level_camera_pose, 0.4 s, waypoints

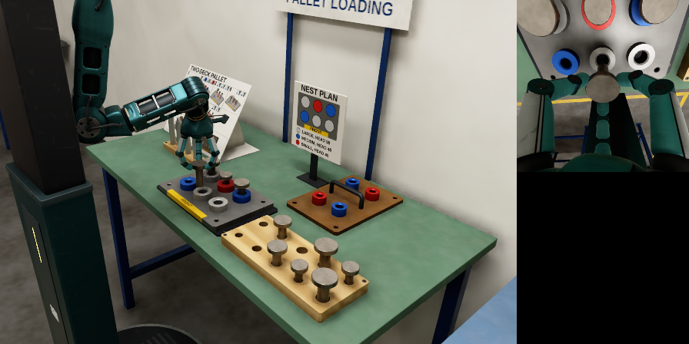R -167 554 1164, 0 100 -1, 8 -1 -100, 41, tips 0 -29 151, 25 15 151, -24 14 151. Base. Camera 1511, 1 45 90, 100 -1 0
R458638541500600499508499400041t500500500i500500500m500500500 B500500500

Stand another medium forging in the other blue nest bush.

R448640558500600500541500409026t500520491i474485486m525486487
